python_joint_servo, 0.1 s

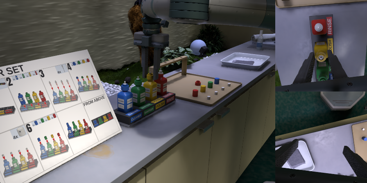R joints 116 52 -91 120 -67 99 -103, 481 -260 309, 0 0 -100, 14 99 0, 128. L joints 116 77 -119 109 -86 85 -41, 501 510 137, 0 0 -100, -95 -32 0, 37. Torso joints 618. Base. Camera -354 1265 458, 74 -60 -32, -63 -78 1
right.servo_j([2.017, 0.913, -1.593, 2.087, -1.167, 1.721, -1.804])
right.gripper.move(0.128)
left.servo_j([2.027, 1.337, -2.075, 1.894, -1.495, 1.481, -0.719])
left.gripper.move(0.037)
torso.move(0.618)
base.move(0.000, 0.000, 0.000)

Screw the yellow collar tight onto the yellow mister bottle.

right.servo_j([2.019, 0.912, -1.593, 2.085, -1.166, 1.723, -1.804])
left.servo_j([2.045, 1.341, -2.092, 1.897, -1.493, 1.474, -0.059])
torso.move(0.617)
